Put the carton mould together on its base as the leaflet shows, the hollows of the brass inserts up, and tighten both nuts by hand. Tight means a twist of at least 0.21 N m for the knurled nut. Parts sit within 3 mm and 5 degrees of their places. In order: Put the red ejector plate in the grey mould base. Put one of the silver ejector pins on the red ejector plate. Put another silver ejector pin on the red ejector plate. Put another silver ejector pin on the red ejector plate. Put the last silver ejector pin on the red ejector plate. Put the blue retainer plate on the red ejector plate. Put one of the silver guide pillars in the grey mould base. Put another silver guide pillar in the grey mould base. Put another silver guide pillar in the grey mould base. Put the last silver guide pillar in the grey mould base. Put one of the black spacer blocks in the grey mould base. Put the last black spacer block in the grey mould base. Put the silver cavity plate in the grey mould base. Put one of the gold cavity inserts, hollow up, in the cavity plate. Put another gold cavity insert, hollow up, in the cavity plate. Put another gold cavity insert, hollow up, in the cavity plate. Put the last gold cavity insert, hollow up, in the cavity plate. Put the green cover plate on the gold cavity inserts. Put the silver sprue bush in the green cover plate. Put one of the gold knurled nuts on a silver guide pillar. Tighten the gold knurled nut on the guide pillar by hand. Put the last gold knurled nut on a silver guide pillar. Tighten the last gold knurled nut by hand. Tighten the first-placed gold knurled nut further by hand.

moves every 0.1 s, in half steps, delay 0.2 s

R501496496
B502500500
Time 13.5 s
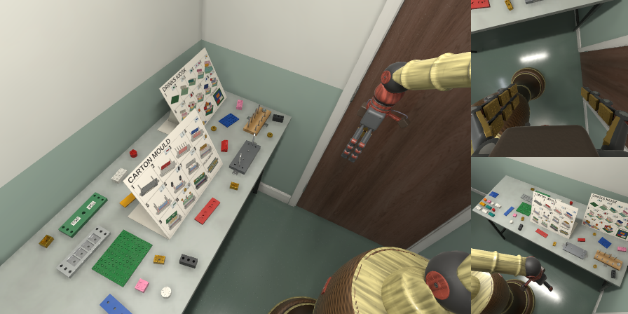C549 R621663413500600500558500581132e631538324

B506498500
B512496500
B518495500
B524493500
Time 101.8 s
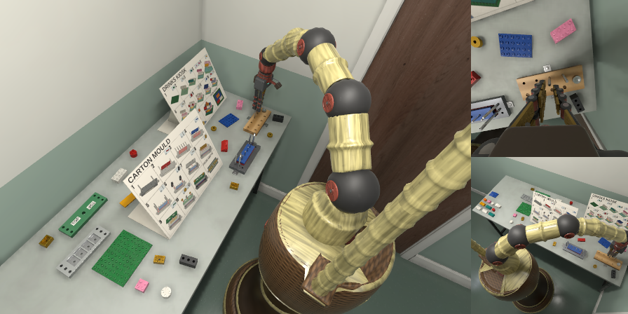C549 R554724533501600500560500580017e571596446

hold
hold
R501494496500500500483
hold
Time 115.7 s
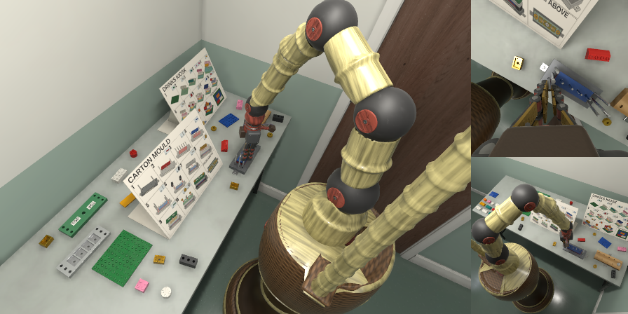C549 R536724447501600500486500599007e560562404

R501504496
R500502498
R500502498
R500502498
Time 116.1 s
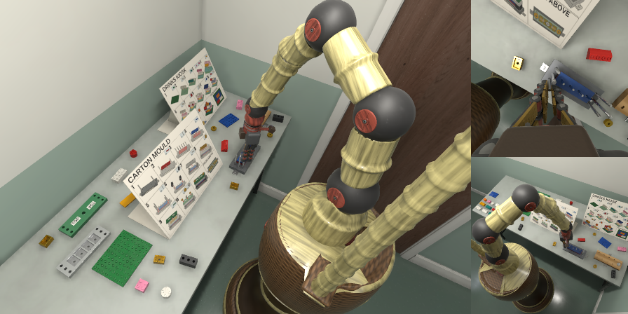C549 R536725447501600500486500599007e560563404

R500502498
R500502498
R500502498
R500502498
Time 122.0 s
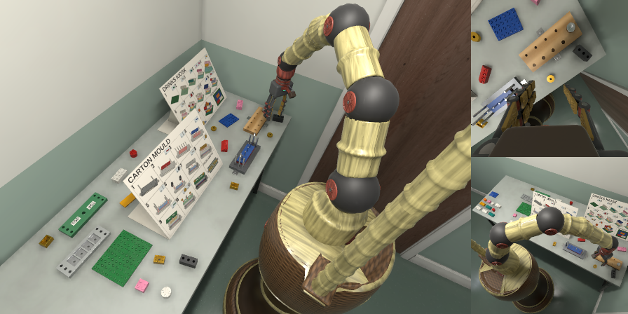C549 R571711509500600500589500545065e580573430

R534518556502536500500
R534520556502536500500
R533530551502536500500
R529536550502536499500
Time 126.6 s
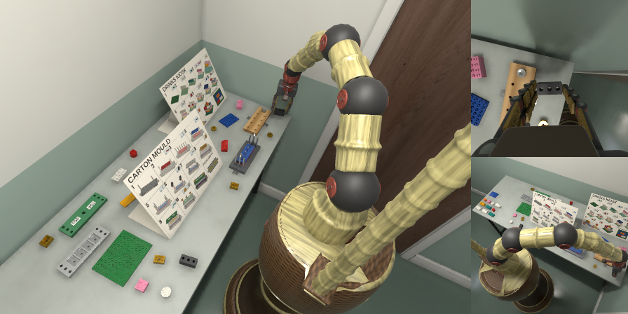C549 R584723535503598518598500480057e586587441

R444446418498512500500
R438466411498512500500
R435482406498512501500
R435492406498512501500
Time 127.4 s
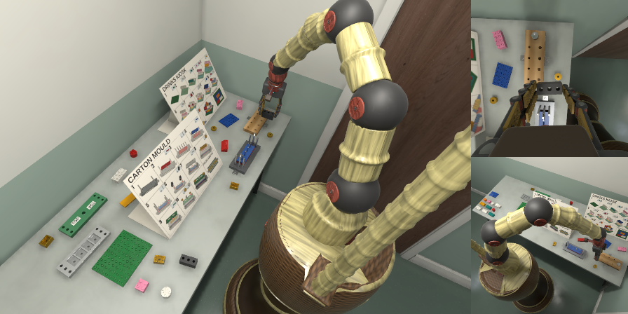C549 R560706501506598516593500463057e574564417

R455510431498508501500
R472518456498506501500
R488520481
R497514495
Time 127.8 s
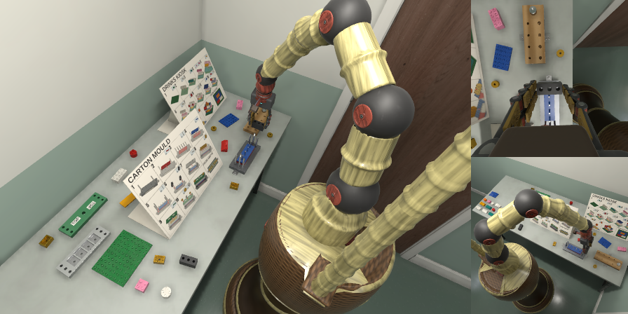C549 R548708484508598515590500456057e568560408

R500502498
hold
hold
hold
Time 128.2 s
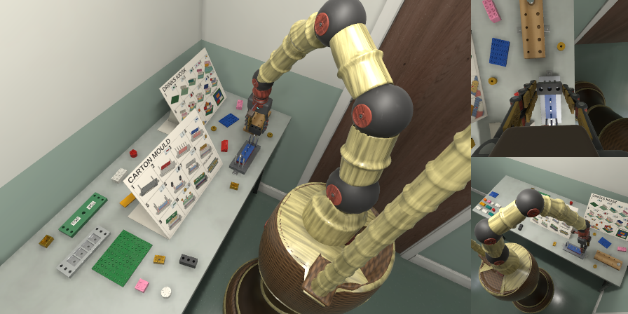C549 R547711482508599514589500455057e566562409

hold
R500502498
R500506498
R500506498
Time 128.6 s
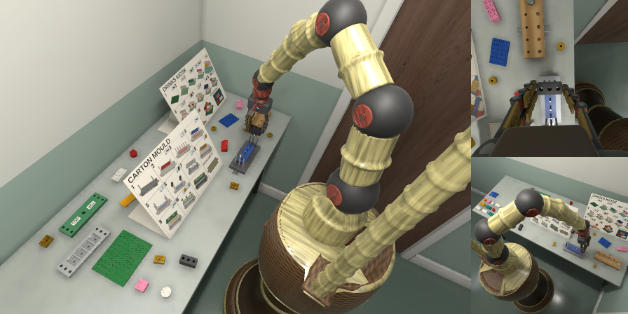C549 R547711481508599515589500455057e566562409

R500502498
R500500498
R501500496
R501502496
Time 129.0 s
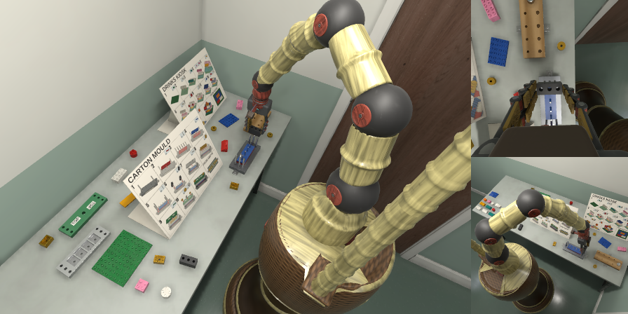C549 R547713482508599515589500455057e566563410

R501502496
R500502498
R500500498
hold
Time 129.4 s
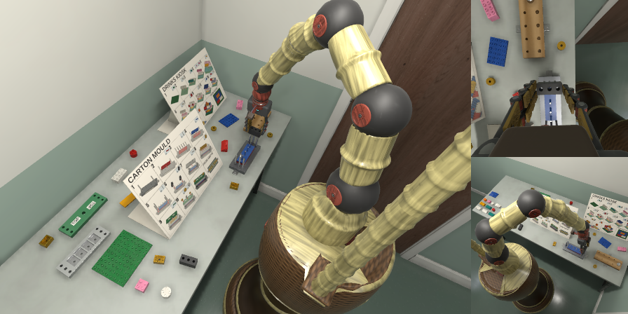C549 R547714482508599515589500455057e566563410

R501496496
hold
hold
R500504498
R500512498
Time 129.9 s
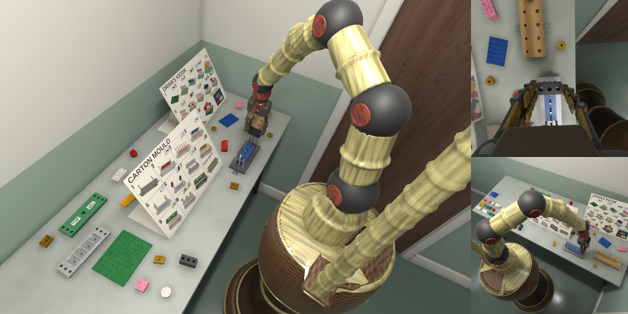C549 R547715482508599515589500455057e566564411

R500512498
R499506498
R499504496
R501506496
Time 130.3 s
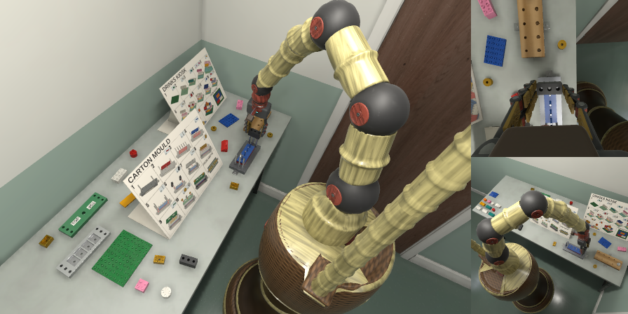C549 R547717482508599515589500455057e565565412

R501502496500498500500
hold
hold
hold
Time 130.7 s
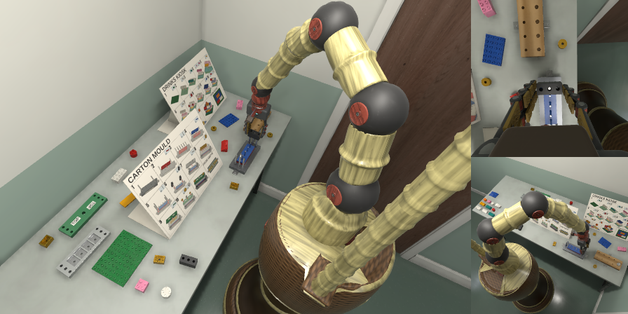C549 R547719482508599515590500455057e565566413

hold
R501508496
R501520496
R500532498
R500536498
R500538498
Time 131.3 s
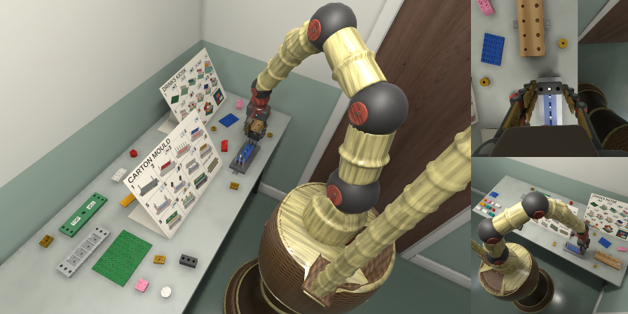C549 R547722482508599515590500456057e564569415

R501536496
R501530496
R501524496
R500514498
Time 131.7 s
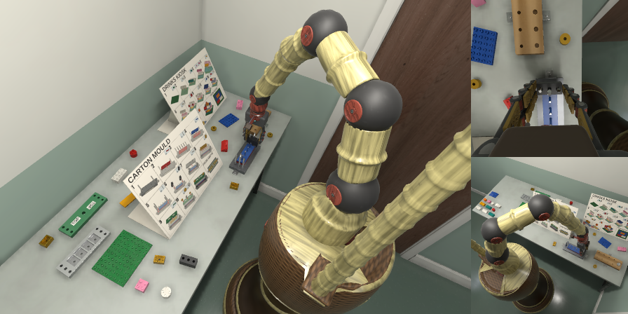C549 R547730482508599514590499455057e563574418

R500506498
hold
hold
R500500498500500500510
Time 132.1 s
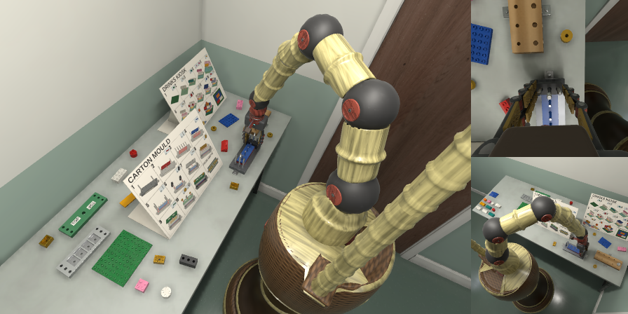C549 R547734482507599515590500456057e562576420

hold
hold
hold
hold
hold
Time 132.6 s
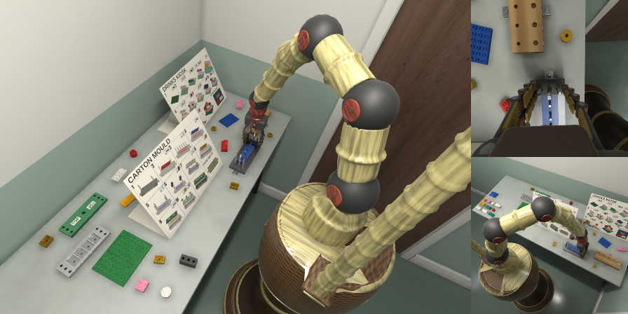C549 R547734482508599515590500456061e562577420

hold
hold
hold
R498474491
R494452482
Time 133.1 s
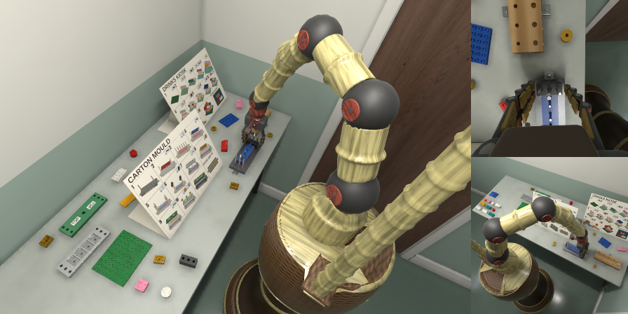C549 R547734482508599515590500456068e562577420

R482442456498500500500
R471446425496498501500
R459456408
R457468399498496501500
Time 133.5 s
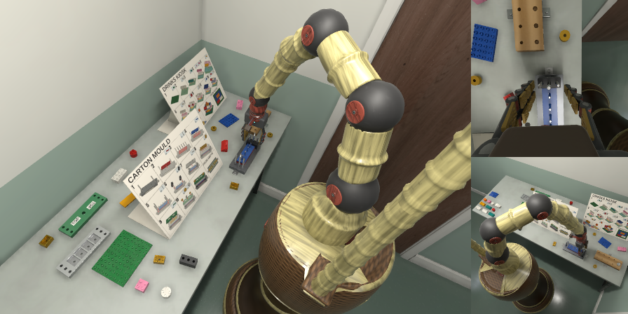C549 R545727478508599514590500456068e562571415

R455478396496496501500
R455484396494496501500
R456488394
R456490392495498503500
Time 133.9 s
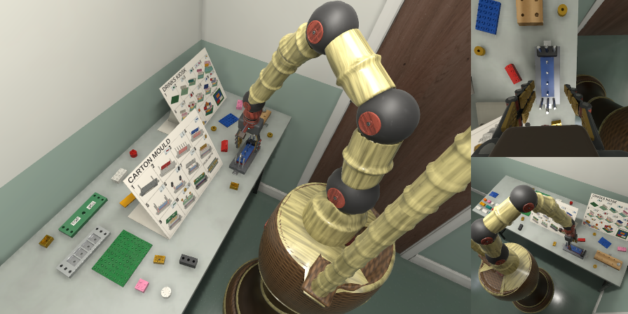C549 R536720457506599513591500458068e560562401

R454490394495496503500
R456494394493496502500
R456496394493496502500
R456496394
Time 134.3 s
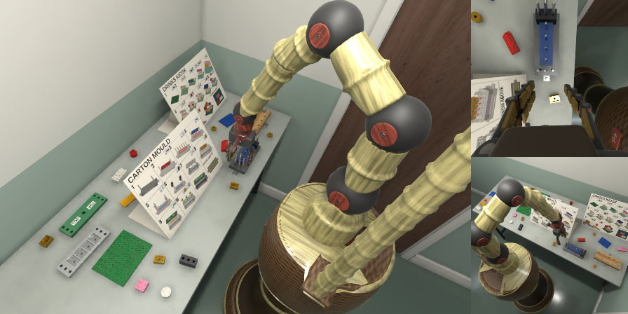C549 R526718435506599511592499460068e557558388

R456496394495496503500
R456498392493496502500
R456500392493496502500
R456502394493496502500
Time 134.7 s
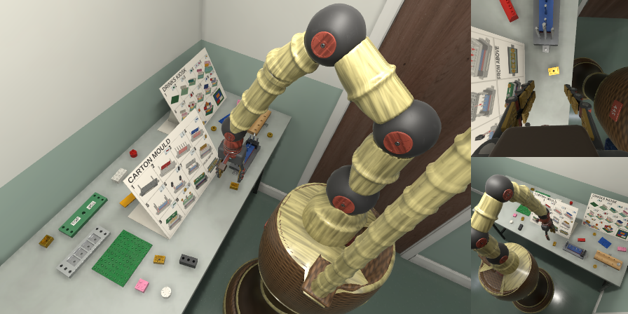C549 R516717413505599509593499463068e553556377

R455502396493498502500
R457502397493498502500
R455504396493496504500
R455506396
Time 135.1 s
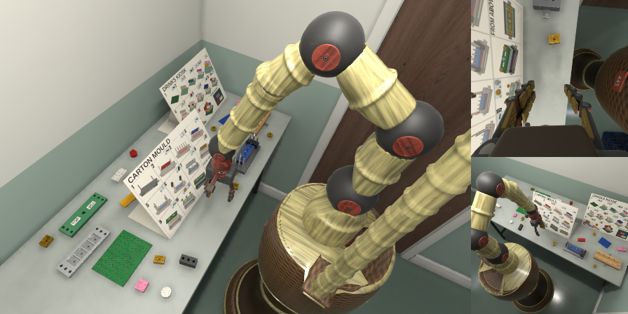C549 R507718390504600507594499465068e549556367

R455508396493496502500
R458510395493496502500
R455514396493498504500
R457520399493498504500
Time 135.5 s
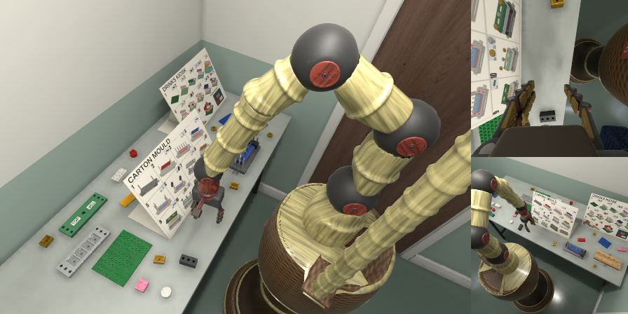C549 R497719368503600505595499468068e543557357

R460530404493496502500
R464540413
R476544438495498503500
R488540466
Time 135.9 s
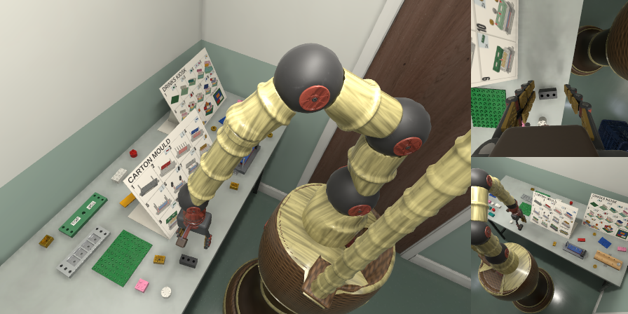C549 R488724346501600502595499470068e535562347

R499524489
R500506498
hold
hold
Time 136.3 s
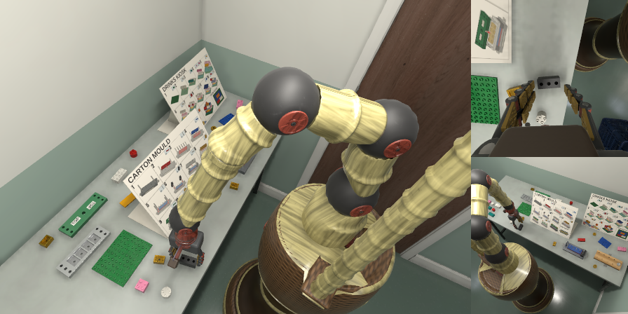C549 R484733337501600501596500471068e528569342

hold
hold
hold
R503498503
hold
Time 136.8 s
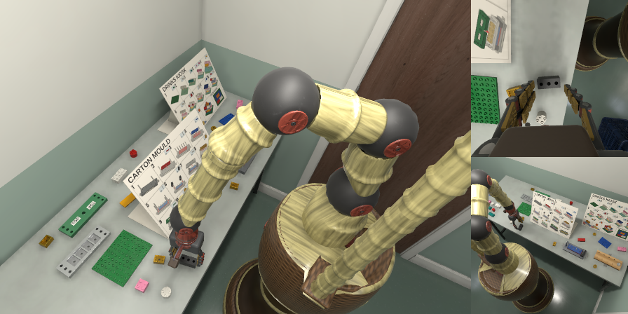C549 R484733337500600500596500471068e528569342

hold
hold
R503500505500496500500
R502504507500494500500
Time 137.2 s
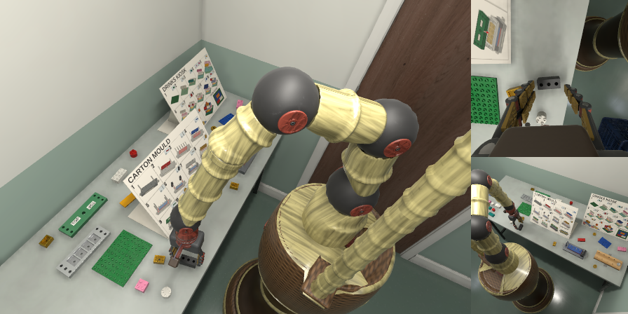C549 R484733338500600500596500471068e528569342

R502514509500494500500
R502524507
R503524503
R502518500
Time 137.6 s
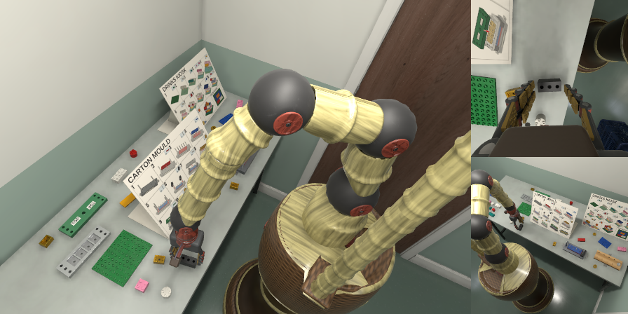C549 R484736339500600500597500474068e527570343

hold
hold
hold
R504498501500500500460
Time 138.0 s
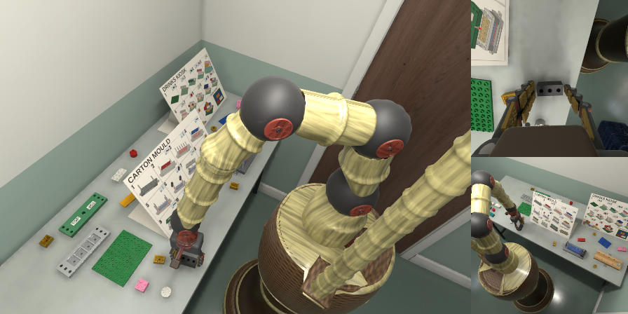C549 R484739339500600500597500474068e524573343

R502498500500500500460
R502498500500500500460
hold
hold
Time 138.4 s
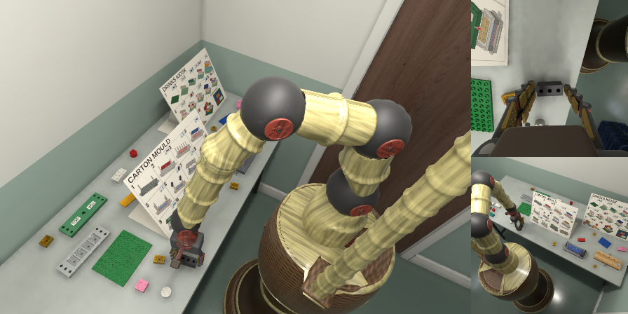C549 R484739339500600500597500474068e524573343

R504496499500500500460
R502496499500500500490
R502496500500500500490
R502496500500500502490
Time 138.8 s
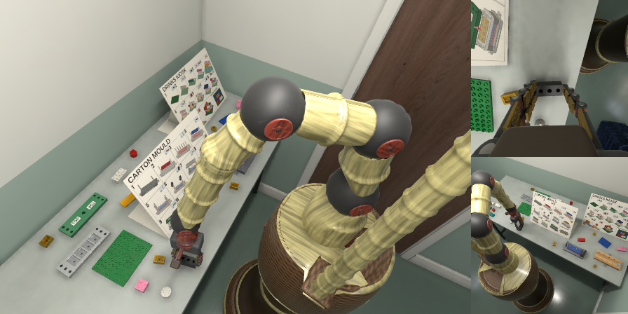C549 R484739339501600500597499474058e524573343

hold
hold
hold
hold
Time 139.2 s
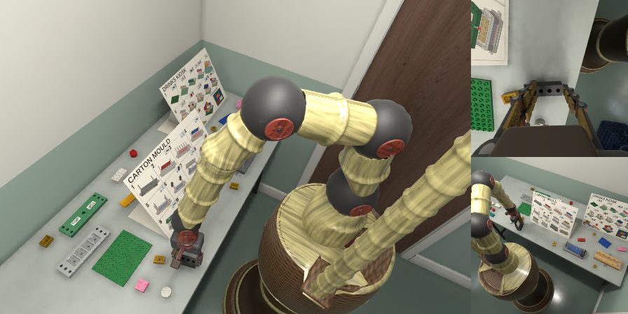C549 R484739339500600500597500474057e524573343

hold
R502472500
R503444505
R508416516
R517404531500502498500
R524408553500504498500
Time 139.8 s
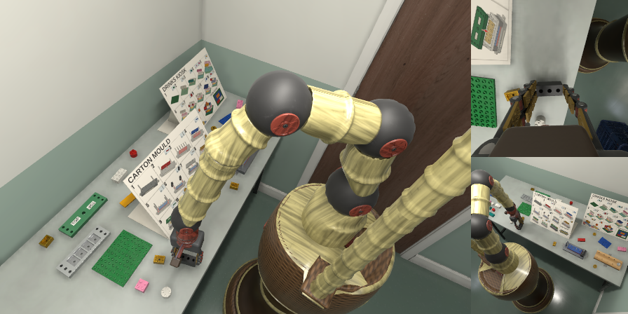C549 R484734339500600500597500474057e528569343

R530422571500506498500
R539440586500506498500
R541452594502506499500
R544464599502506499500
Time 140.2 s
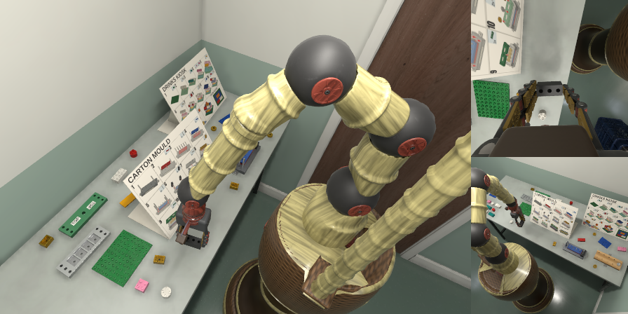C549 R489716350499600499596500472057e542556350

R545472602502506499500
R546480604502504499500
R546486604502506499500
R546490606502506499500
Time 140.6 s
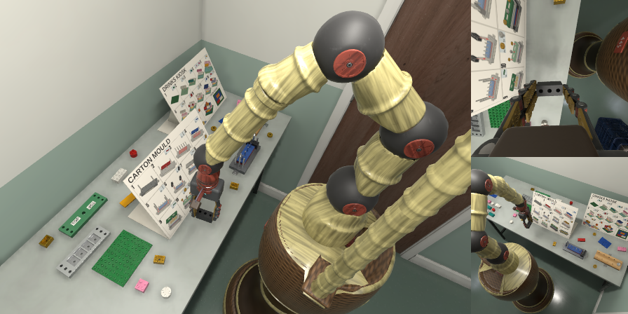C549 R497708370499600499595500468057e552551358

R546494606502506499500
R548496605504506499500
R548498605504506499500
R546498604502504499500
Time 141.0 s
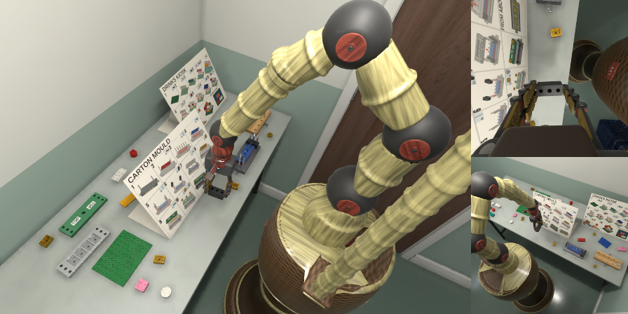C549 R506706393499600498593500464057e557549367

R546498606502504499500
R546500606502506499500
R546500606502506499500
R548502605502506499500
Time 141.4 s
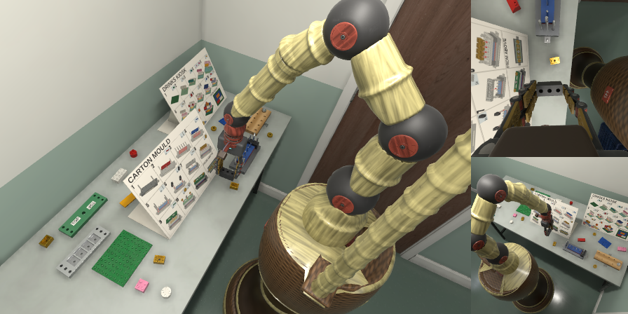C549 R516706415499600499592500461057e560550377

R546502604504506499500
R541506592502506499500
R533510574502504499500
R522516546
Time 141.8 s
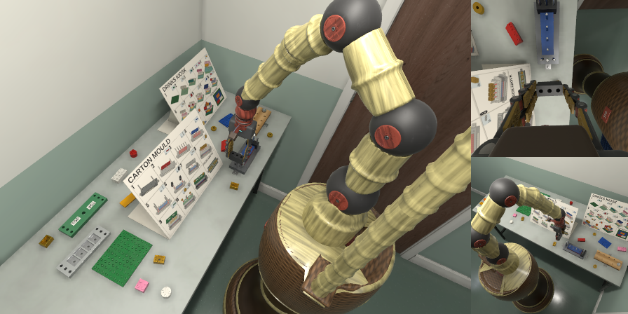C549 R525707437499600499590500457057e562553388

R509518521
R503512505
hold
hold
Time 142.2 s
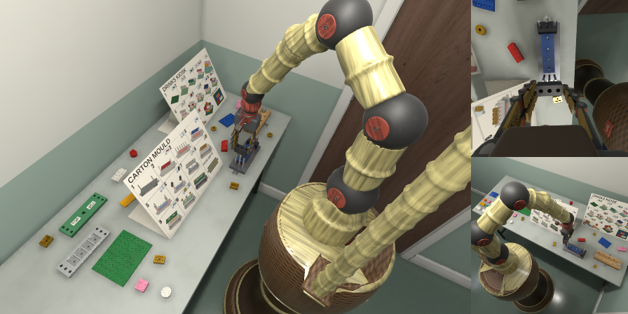C549 R530711448500600499589500455057e562557396

hold
hold
R502504499
R502508499
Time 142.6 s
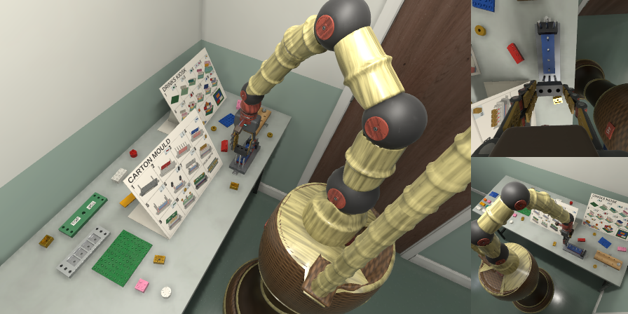C549 R530711448500600500589500455057e562557396

R502506499
R500502498
R500502498
R500502498
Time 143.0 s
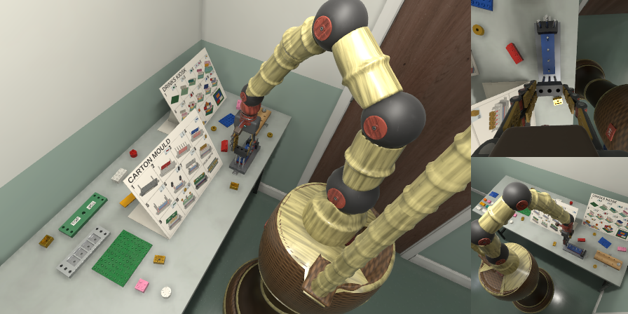C549 R530713448500600500589500455057e562558397

R502502499
R502502499
R501504496
hold
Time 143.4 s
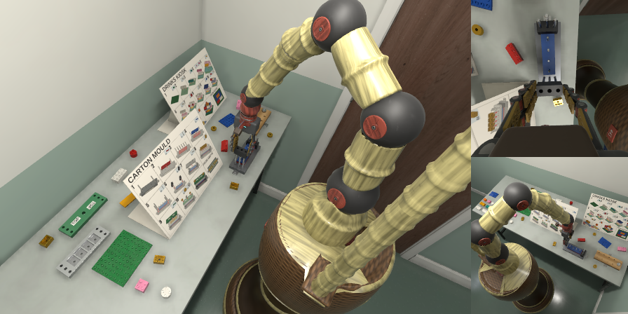C549 R530714448500600500589500455057e561559397

R500498498
hold
hold
hold
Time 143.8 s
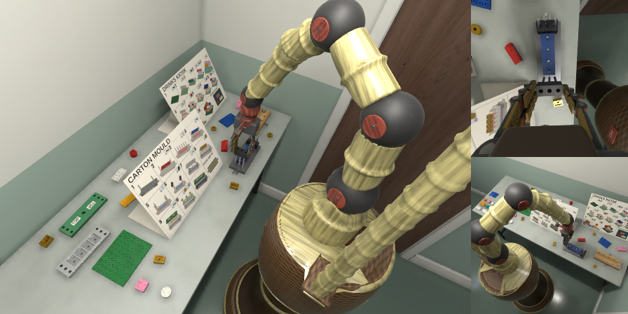C549 R530715448500600500589500455057e561559398

hold
R499496496
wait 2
R501504496
R501512496
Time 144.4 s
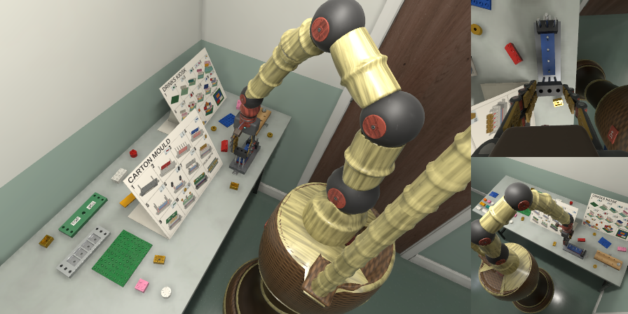C549 R530715448500600500589500455057e561559398

R499514496498500500500
R499508496
R501506496
R501506494
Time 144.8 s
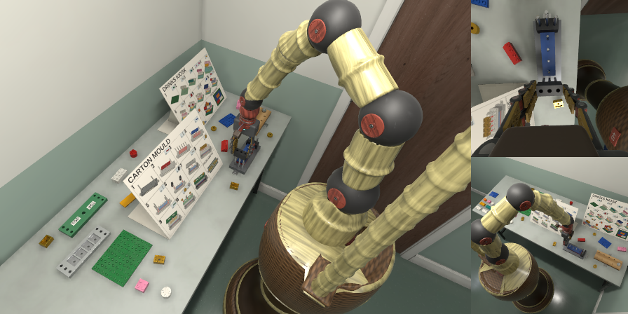C549 R530718449500600500589500455057e560561399

hold
hold
R501502496
R501498496
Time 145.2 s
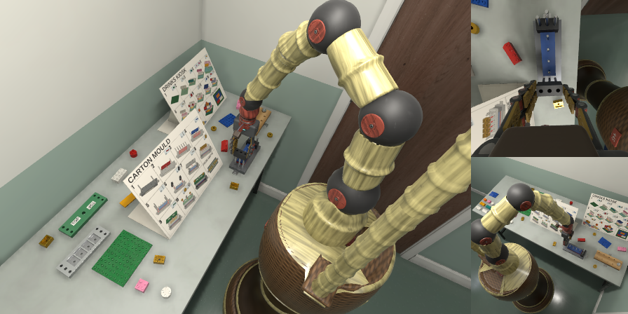C549 R530718449500600500589500455058e560561400

hold
R499498496
hold
hold
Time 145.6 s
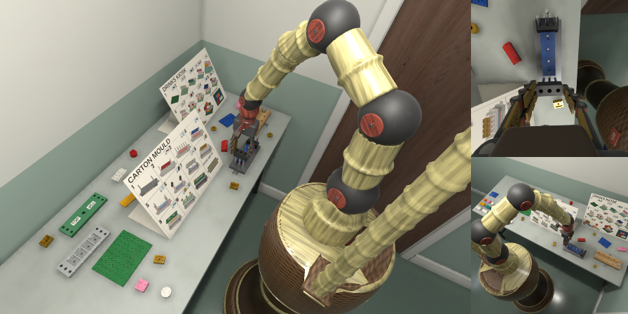C549 R530718449501600500589499455057e560561400

R499498494
hold
R502498492
R504498493
R503498495
hold
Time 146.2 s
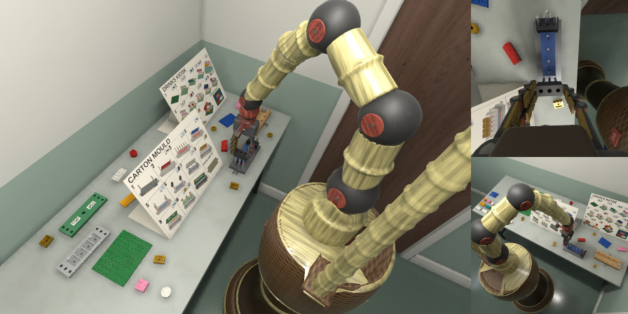C549 R530718449500600500589500455057e560561400

R503500497
R500500498
hold
R499500498
hold
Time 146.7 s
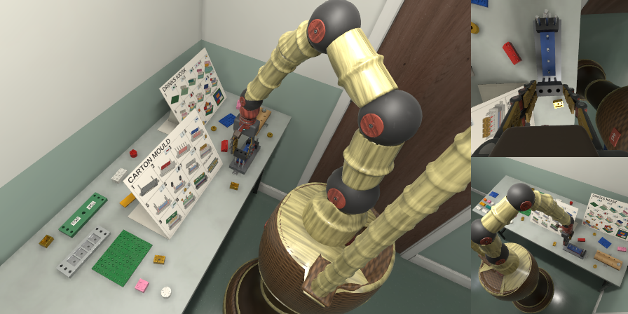C549 R530718449500600500589500455057e560561400

R501502496
R501504496
R501506496
R501508496
